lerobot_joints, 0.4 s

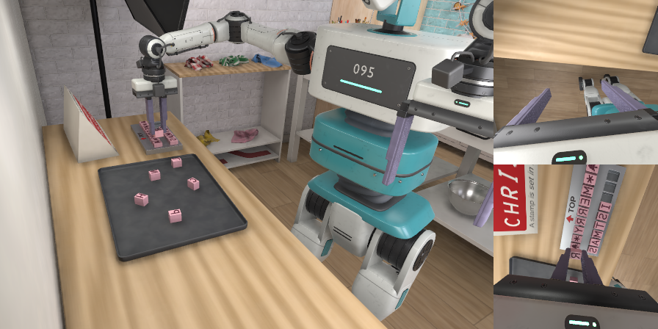R joints 56 99 -66 95 -86 81 96, 325 -583 80, 0 1 -100, -99 16 0, 27. L joints 105 63 -71 132 118 -108 77, 290 241 255, 0 0 -100, 4 -100 0, 128. Torso joints 388. Base. Camera 810 375 530, -60 -64 -48, -75 66 6
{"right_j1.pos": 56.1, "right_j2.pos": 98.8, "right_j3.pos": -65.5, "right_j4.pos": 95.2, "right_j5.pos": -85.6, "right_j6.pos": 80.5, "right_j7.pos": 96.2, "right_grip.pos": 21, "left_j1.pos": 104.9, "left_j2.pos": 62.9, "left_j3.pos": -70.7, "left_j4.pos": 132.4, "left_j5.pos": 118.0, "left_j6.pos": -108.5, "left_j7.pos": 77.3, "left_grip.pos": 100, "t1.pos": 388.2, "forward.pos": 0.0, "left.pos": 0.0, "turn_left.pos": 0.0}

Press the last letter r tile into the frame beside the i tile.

{"right_j1.pos": 59.9, "right_j2.pos": 103.8, "right_j3.pos": -74.2, "right_j4.pos": 80.4, "right_j5.pos": -81.1, "right_j6.pos": 78.0, "right_j7.pos": 78.4, "right_grip.pos": 13, "left_j1.pos": 104.8, "left_j2.pos": 62.9, "left_j3.pos": -70.8, "left_j4.pos": 132.3, "left_j5.pos": 117.9, "left_j6.pos": -108.5, "left_j7.pos": 77.3, "left_grip.pos": 100, "t1.pos": 388.4, "forward.pos": 0.0, "left.pos": 0.0, "turn_left.pos": 0.0}
